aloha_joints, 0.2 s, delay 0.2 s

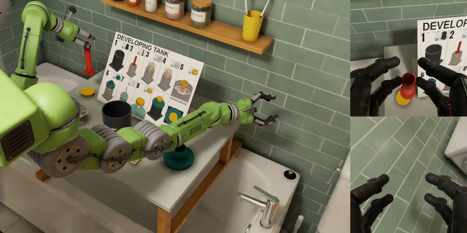R joints 12 54 1 29 79 32 45, 859 -477 127, 77 -64 -7, -46 -48 -74, 55, tips 18 -37 147, 18 34 147, -18 34 147, -18 -34 147. L joints 13 13 56 80 61 -124 121, 662 251 266, 76 -14 -63, -18 -98 0, 26, tips 18 21 146, 18 -21 147, -18 -17 148, -18 18 148. Torso joints 641. Base. Camera -314 -737 973, 68 39 -62, 53 -85 5
[0.223, 0.223, 0.975, 1.396, 1.064, -2.158, 2.110, 0.21, 0.018, 0.021, 0.146, 0.018, -0.021, 0.147, -0.018, -0.017, 0.148, -0.018, 0.018, 0.148, 0.203, 0.946, 0.013, 0.514, 1.380, 0.566, 0.784, 0.44, 0.018, -0.037, 0.147, 0.018, 0.034, 0.147, -0.018, 0.034, 0.147, -0.018, -0.034, 0.147, 0.641, 0.000, 0.000, 0.000]

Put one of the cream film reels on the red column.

[0.107, 0.095, 1.147, 1.454, 1.102, -2.326, 2.292, 0.21, 0.018, 0.021, 0.147, 0.018, -0.021, 0.147, -0.018, -0.005, 0.144, -0.018, 0.007, 0.145, 0.285, 0.942, 0.273, 0.193, 1.600, 0.024, 0.483, 0.41, 0.018, -0.034, 0.146, 0.018, 0.035, 0.146, -0.018, 0.035, 0.146, -0.018, -0.035, 0.146, 0.643, 0.000, 0.000, 0.000]
